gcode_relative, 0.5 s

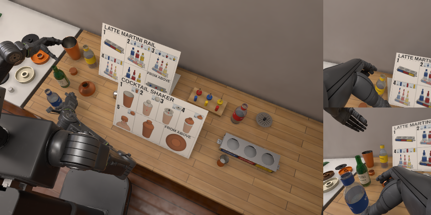R 374 86 130, 23 73 -64, 95 -30 0, 73, tips 13 -4 105, 17 81 107, 3 82 105, -10 83 102, -23 83 88. L 554 110 286, 12 -72 -68, -98 -19 2, 81, tips 13 10 103, 18 -89 104, 3 -89 105, -11 -90 102, -24 -88 86. Base. Camera -87 -481 1243, 41 7 -91, 17 -99 0

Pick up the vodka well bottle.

T1 G91 G1 X7.0 Y21.7 Z-8.9 A0.0 B0.0 C0.0 S73.0
